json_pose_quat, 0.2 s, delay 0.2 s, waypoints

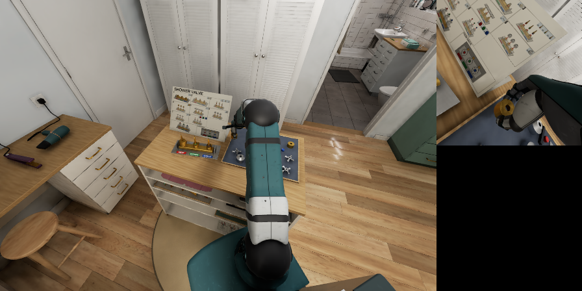R 678 -231 85, 0 0 -100, 94 -35 0, 33, tips 15 22 124, 24 70 126, 6 71 125. Base. Head -21 46. Camera -10 143 774, 66 -25 -71, -37 -93 -1
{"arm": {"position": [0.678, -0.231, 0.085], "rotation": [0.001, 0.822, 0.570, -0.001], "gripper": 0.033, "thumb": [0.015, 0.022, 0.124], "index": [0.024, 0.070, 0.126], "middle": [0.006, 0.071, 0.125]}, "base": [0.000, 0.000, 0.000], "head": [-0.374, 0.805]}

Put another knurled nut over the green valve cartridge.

{"arm": {"position": [0.697, -0.128, 0.138], "rotation": [-0.003, 0.801, 0.599, -0.002], "gripper": 0.018, "thumb": [0.016, 0.035, 0.122], "index": [0.023, 0.062, 0.124], "middle": [0.006, 0.064, 0.123]}, "base": [0.000, 0.000, 0.001]}
